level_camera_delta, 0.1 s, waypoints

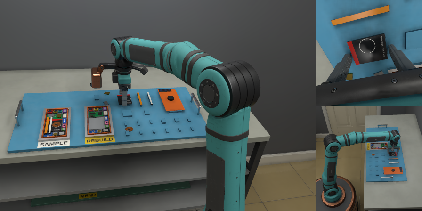R -96 676 1059, 0 100 0, 21 0 -98, 80. Camera 710, 4 55 83, 100 -8 0

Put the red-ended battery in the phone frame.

R500500500500499500500
